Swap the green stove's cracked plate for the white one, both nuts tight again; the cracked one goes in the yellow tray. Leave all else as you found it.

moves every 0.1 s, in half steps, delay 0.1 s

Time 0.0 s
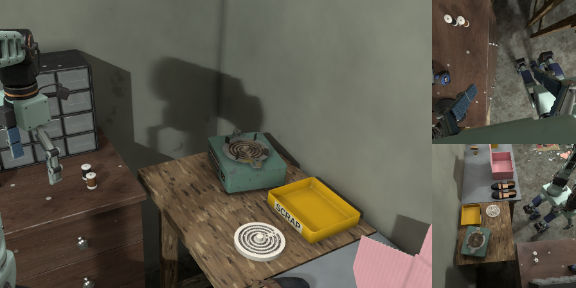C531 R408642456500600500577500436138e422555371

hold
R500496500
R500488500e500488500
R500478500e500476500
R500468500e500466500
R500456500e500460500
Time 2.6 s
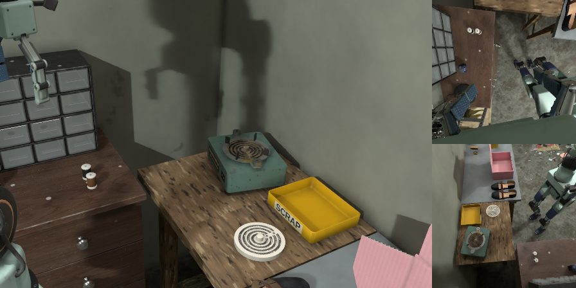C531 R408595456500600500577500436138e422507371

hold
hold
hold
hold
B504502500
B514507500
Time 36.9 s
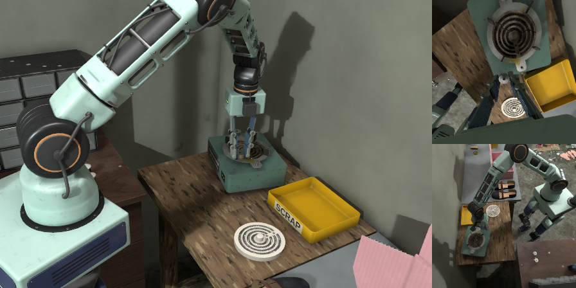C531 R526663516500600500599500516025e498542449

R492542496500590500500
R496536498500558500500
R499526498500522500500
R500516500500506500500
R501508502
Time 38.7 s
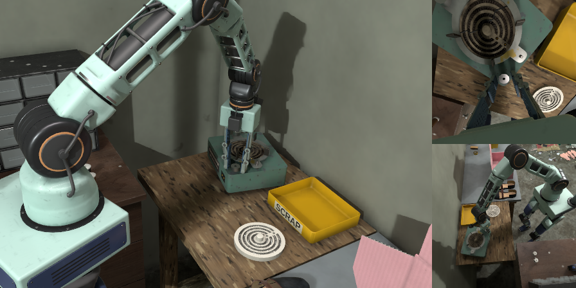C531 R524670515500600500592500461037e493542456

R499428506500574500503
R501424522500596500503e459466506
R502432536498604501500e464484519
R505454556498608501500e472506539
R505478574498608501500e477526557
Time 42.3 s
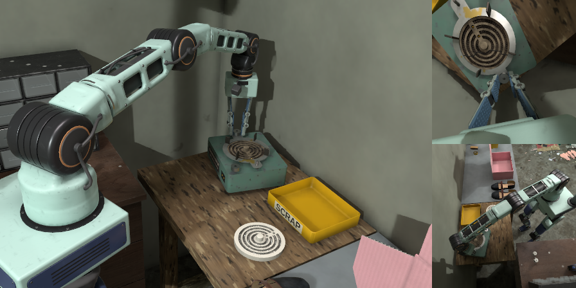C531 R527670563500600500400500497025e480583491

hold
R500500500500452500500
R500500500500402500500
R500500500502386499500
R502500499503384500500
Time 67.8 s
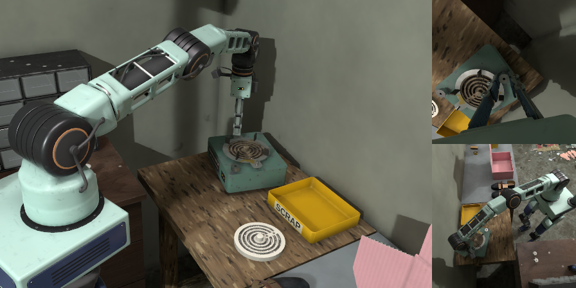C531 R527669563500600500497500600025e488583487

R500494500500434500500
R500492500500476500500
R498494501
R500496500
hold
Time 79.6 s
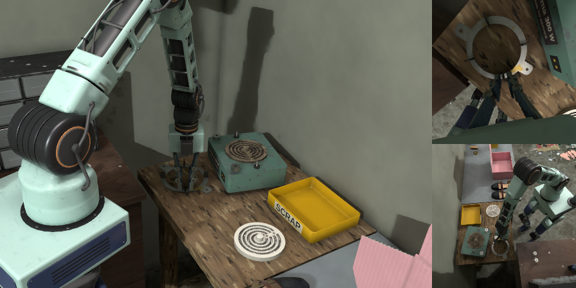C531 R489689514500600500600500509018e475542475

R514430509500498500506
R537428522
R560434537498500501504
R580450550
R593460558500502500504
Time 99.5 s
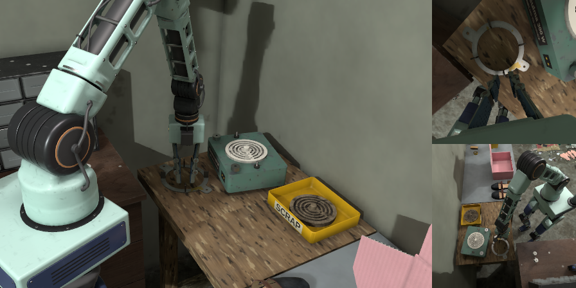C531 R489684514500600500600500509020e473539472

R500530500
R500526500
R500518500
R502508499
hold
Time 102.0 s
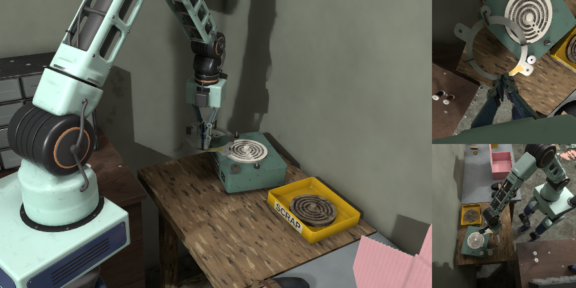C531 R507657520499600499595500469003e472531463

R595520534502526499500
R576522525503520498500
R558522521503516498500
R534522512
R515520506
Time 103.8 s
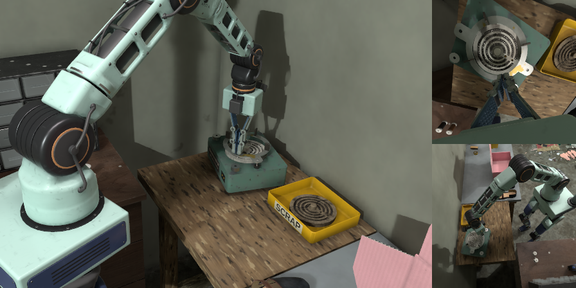C531 R526666527500600500588500453003e482545471

R500508500
R500508500
R500508500
R500508500
R500506500
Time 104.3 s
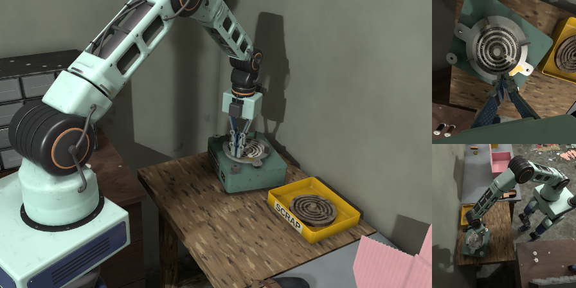C531 R526669527500600500588500453003e483546472

R500506500
R500506500
hold
hold
R500502500500500500512
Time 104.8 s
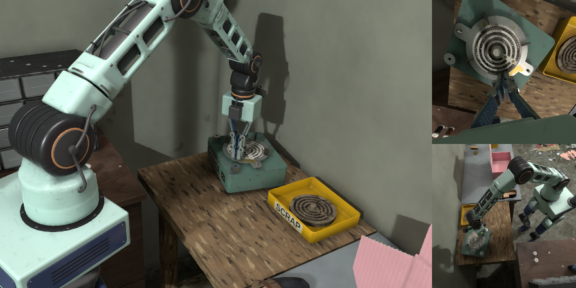C531 R526670527500600500588500453003e483547472

hold
hold
hold
hold
hold
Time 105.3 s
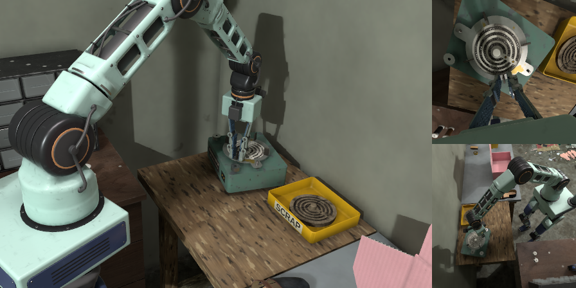C531 R526671527500600500588500453018e483547472

R500484500
R500470497500496500500
R500466493500480500500
R498474487500460500511
R495484476500432500500
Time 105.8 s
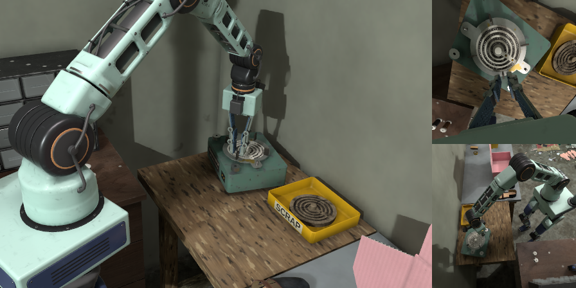C531 R526664526500600500594500467020e483543469

R495494466500408500521
R494502462500396500500
R492504463498400501506
R494504469498420501500
R496504478500444500500
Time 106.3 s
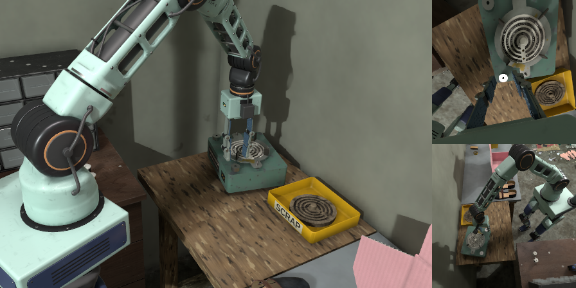C531 R524664517500600500590500545044e487539460

R498504487500472500500
hold
R498500501
hold
hold
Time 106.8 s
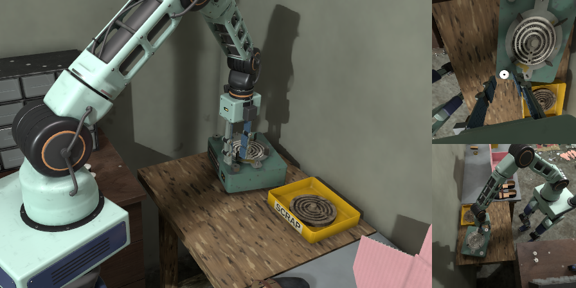C531 R524665515500600500580500560044e489538457

hold
R502510499500504500497
R503522500500506500500
R501528502500506500495
R501528502500506500495
R500522500
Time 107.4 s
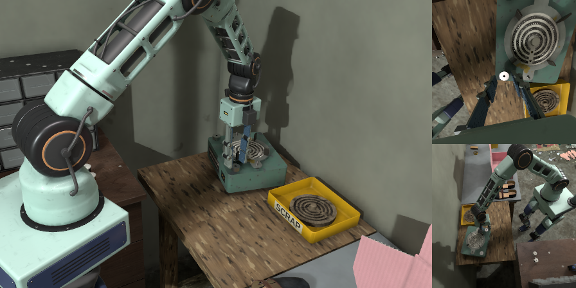C531 R524669515500600500582500557037e490541460

R502516499
hold
R500502500
hold
R500500500500500500483
hold
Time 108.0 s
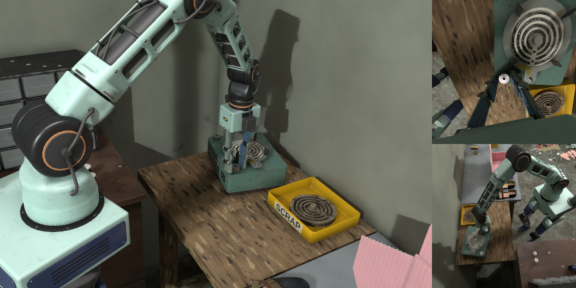C531 R524672515500600500583500556037e491542460

R500500500
hold
hold
hold
R500500500500500500493
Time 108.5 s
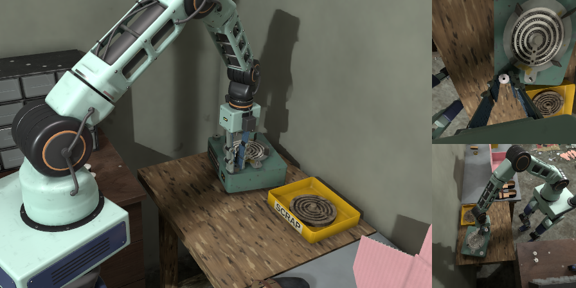C531 R524672515500600500583500556025e491542460

R500500500500500500504
hold
hold
hold
hold
R500486500500494500500
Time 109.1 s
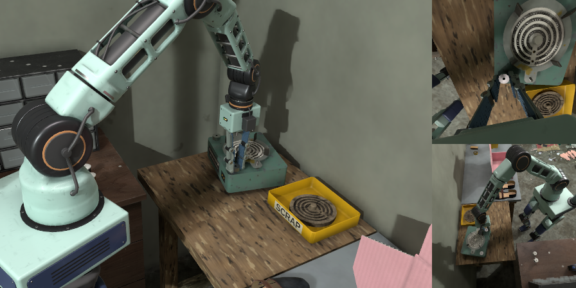C531 R524672515500600500583500556025e491542460

R500470500500482500500
R504450502500454500500
R510442503501430502500
R521448504501424502500
R530466507500430500500
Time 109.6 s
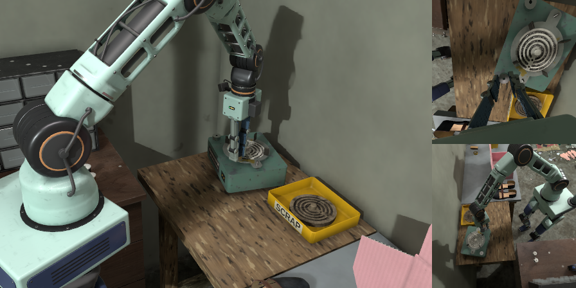C531 R526660516500600500549500587025e492538453

R542492513500426500500
R549514519500422500500
R546528515500426500500
R538530511502438499500
R526522508502458499500
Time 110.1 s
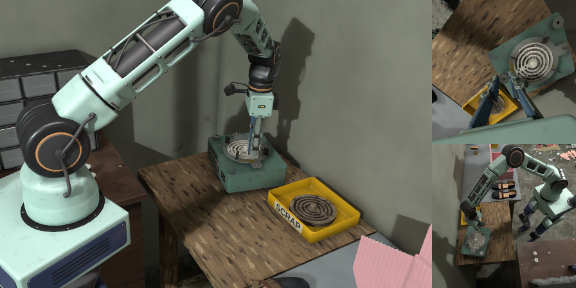C531 R537663519499600499489501599025e500547453

R516514505502478499500
R507506502502492499500
hold
R500500500
hold
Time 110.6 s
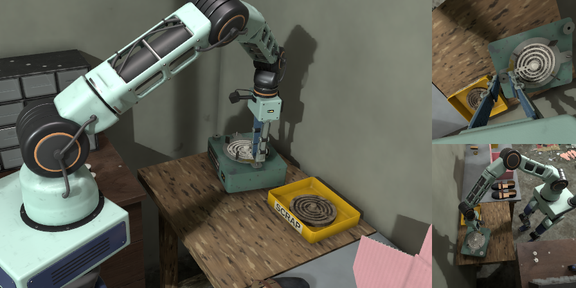C531 R540665520500600500474500597025e504552453

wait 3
R500502500
R500504500
R500506500
R500508500
R500508500
R500508500
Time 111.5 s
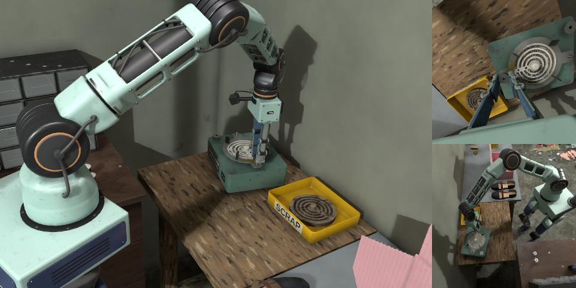C531 R540667520500600500474500597025e504553453

R500508500
R500510500
R500510500
R500508500
R500506500
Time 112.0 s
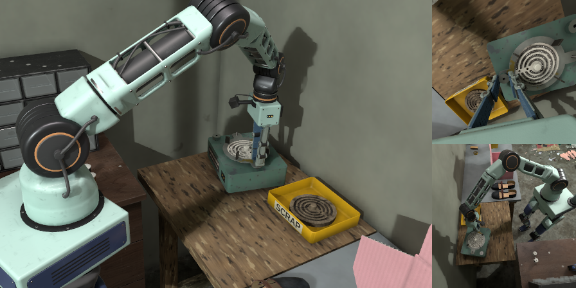C531 R540669520500600500474500597025e504554454

hold
R500500500
hold
hold
hold
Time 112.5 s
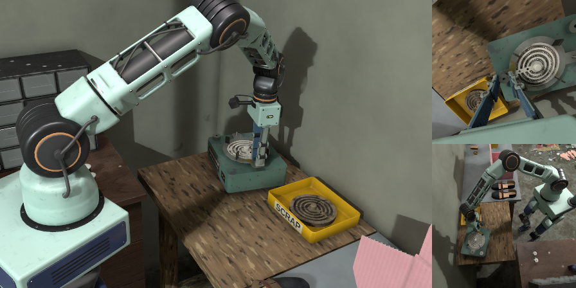C531 R540669520500600500474500597025e504554454

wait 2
R500500500500548500500
R500502500500596500500
R500502500500614500500
R500502500500612500500
R500502500498612501500
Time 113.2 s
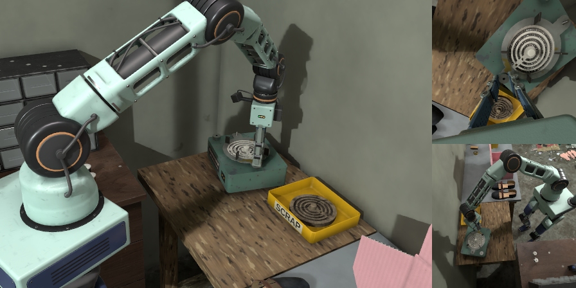C531 R540669520500600500540500592025e500551458

R500502500498616501500
R500502500498614501500
R500502500497614500500
R500502500497618500500
R500502500498614501500
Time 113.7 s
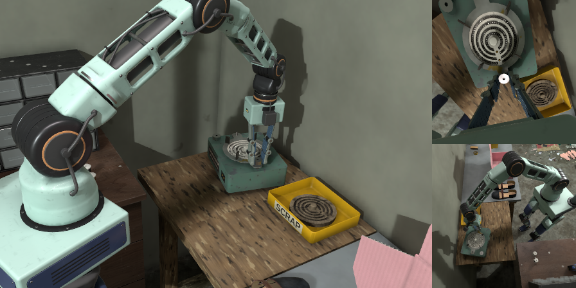C531 R540669520500600500600500507025e493549465

R500502500500616500500
R500502500498614501500
R500502500498616501500
R500502500500616500500
R500502500500614500500
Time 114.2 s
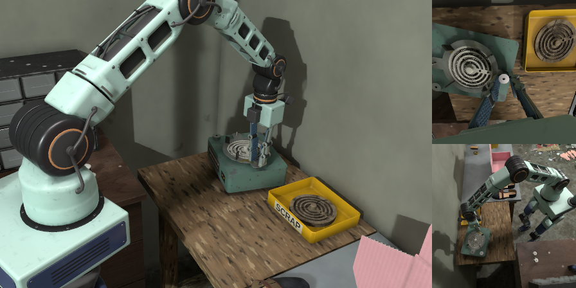C531 R540669520500600500552500414025e486549471

R500502500498616501500
R500502500498614501500
R500502500497616500500
R500502500497616500500
R500502500497616500500
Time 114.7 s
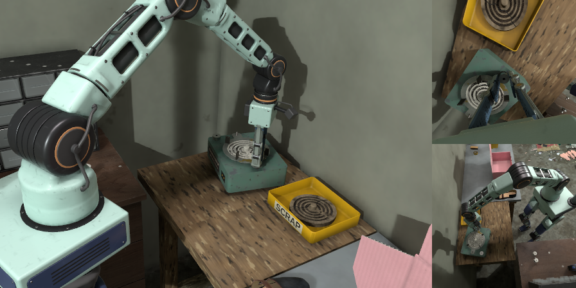C531 R540669520500600500448500415025e479551478

R500502500499614498500
R500502500498616501500
R500502500498616501500
R500502500497606500500
R500502500499568498500
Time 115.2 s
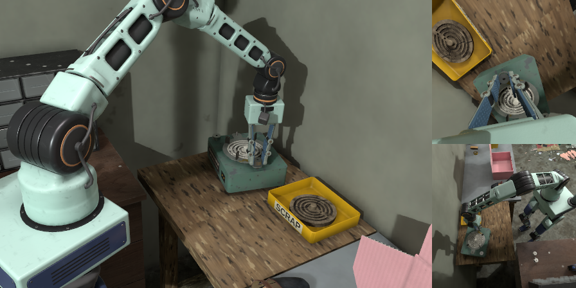C531 R540669520500600500400500506025e473555484

R500502500500522500500
R500502500500504500500
hold
hold
R500502500500492500510
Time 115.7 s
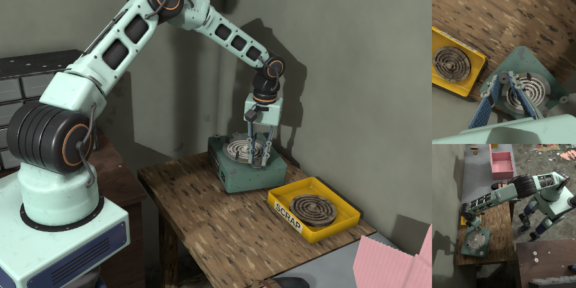C531 R540669520500600500403500526025e472555485

R500500500500476500500
R503500500500438500500
R503498500500402500500
R500498500500386500500
R497500500500382500500
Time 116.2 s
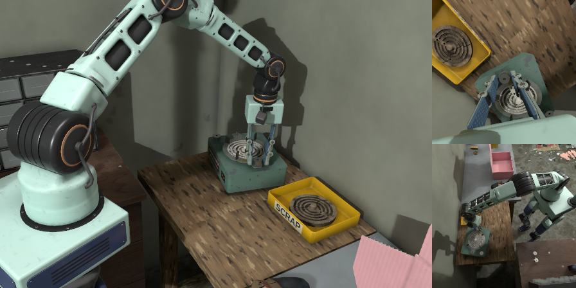C531 R540669520500600500404500472035e476553481

R500500500502382499500
R502500499503382500500
R500500500500382500500
R500498500500384500500
R498500501500382500500
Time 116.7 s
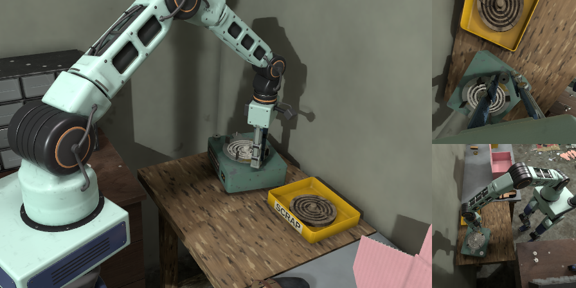C531 R540669520500600500484500401035e483550475

R502500499500382500500
R500500500501382502500
R500500500501380502500
R500500500500384500500
R500500500500382500500
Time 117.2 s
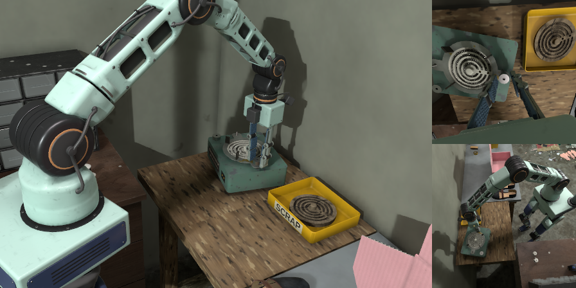C531 R540669520500600500582500443035e490549468

R500500500500382500500
R500500500500382500500
R500500500501384502500
R500500500501382502500
R500500500502384499500
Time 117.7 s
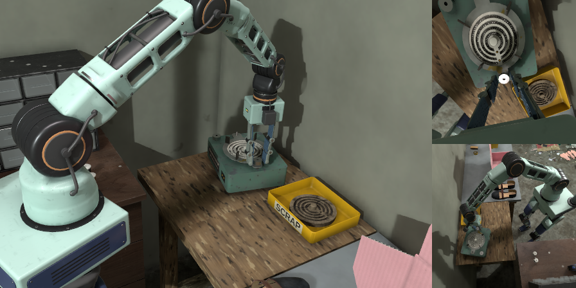C531 R540669520500600500592500539035e496550462

R500500500502384499500
R500500500500384500500
R500500500500388500500
R500500500501408502500
R500500500500434500485
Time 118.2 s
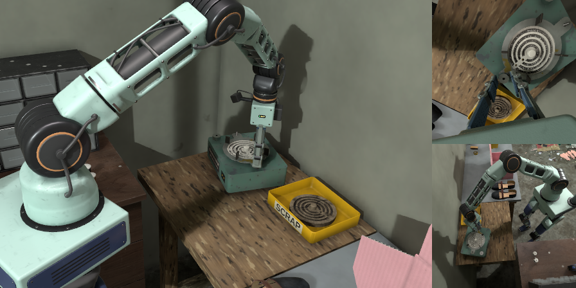C531 R540669520500600500499500600035e504553455

R500500500500462500500
R499502498500490500500
R500500500500544500500
R500502500500592500500
R500502500500612500493
